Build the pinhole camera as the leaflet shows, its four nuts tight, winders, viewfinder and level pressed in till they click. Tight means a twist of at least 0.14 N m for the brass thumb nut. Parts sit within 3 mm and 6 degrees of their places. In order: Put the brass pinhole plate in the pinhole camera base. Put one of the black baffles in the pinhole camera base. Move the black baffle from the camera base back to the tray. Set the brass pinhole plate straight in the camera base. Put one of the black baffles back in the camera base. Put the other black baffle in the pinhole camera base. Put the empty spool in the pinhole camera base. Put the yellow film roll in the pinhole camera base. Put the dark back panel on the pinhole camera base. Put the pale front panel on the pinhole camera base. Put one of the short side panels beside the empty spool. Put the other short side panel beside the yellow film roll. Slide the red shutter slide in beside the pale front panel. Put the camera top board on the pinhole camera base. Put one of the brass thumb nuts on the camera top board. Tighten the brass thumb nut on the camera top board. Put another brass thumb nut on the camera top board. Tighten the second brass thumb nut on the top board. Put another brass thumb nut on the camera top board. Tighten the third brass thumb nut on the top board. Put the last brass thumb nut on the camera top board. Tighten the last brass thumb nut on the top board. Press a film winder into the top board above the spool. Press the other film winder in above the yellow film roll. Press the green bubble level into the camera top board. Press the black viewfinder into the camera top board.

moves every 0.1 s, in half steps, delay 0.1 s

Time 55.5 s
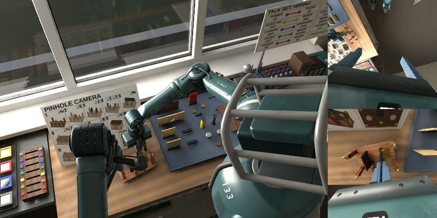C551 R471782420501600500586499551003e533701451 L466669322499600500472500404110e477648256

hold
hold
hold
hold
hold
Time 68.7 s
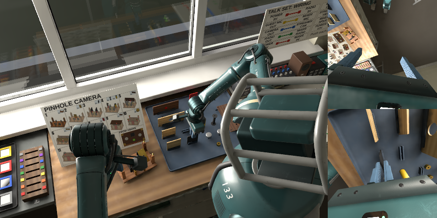C551 R531790445499600500469500595010e588690464 L466669322499600500472500404110e477648256

R444474475500528500500e454506506
R435480471499534498500
R431484470500536500500
R432490468500538500500
R432490468500536500500
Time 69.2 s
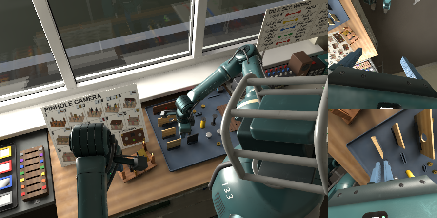C551 R517783439500600500494500600010e577692465 L466669322499600500472500404110e477648256

R431490466500536500500
R430492469500536500500
R430494469498536501500
R432494468498536501500
R433496470500536500500
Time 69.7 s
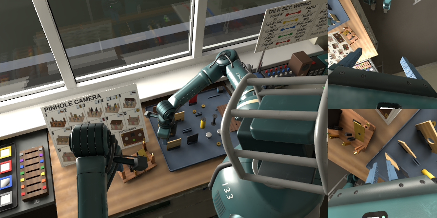C551 R498781430500600500528500596024e558696463 L466669322499600500472500404110e477648256

R432496468500538500500
R432498468501536502500e434506473
R432498468501536502500
R431500470500536500500
R430500469500536500500
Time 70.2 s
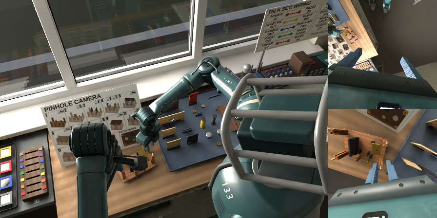C551 R478780421500600500561500579024e537700454 L466669322499600500472500404110e477648256

R432504468500536500500
R435506469499536503500
R438510472499534503500
R452514478500526500500
R469516486500516500500
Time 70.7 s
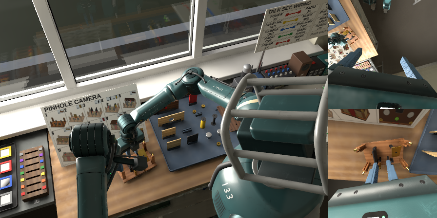C551 R462782414500600500582500557024e526703445 L466669322499600500472500404110e477648256

R486512493
R495504498501502502500
hold
hold
R500512500
